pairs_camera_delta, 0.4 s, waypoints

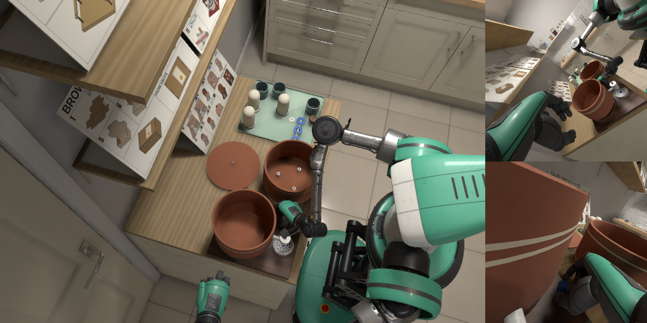R 124 208 1582, -36 38 85, -31 -91 28, 15, tips 15 25 124, 15 68 126, 6 44 74, -10 40 66, -22 39 60. L -65 345 1130, -10 15 98, -25 95 -17, 24, tips 15 -27 124, 24 -66 126, 7 -66 125, -10 -41 66, -22 -39 60. Base. Camera 1556, 0 -43 -90

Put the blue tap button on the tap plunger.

R: position x=+0 y=+1 z=+4 rotation rx=+0.0 ry=-0.1 rz=+0.0 grip=+1 thumb thumb_x=+0 thumb_y=+0 thumb_z=+0 index index_x=+0 index_y=+0 index_z=+0 middle middle_x=+0 middle_y=+0 middle_z=+0 ring ring_x=+0 ring_y=+0 ring_z=+0 little little_x=+0 little_y=+0 little_z=-1 | L: position x=+0 y=+0 z=+0 rotation rx=-0.1 ry=-0.2 rz=+0.0 grip=+1 thumb thumb_x=+0 thumb_y=+0 thumb_z=+0 index index_x=+0 index_y=+0 index_z=+0 middle middle_x=+0 middle_y=-1 middle_z=+0 ring ring_x=+0 ring_y=+0 ring_z=-1 little little_x=+0 little_y=+0 little_z=+0 | base forward=+0 left=+0 turn_left=+0.0
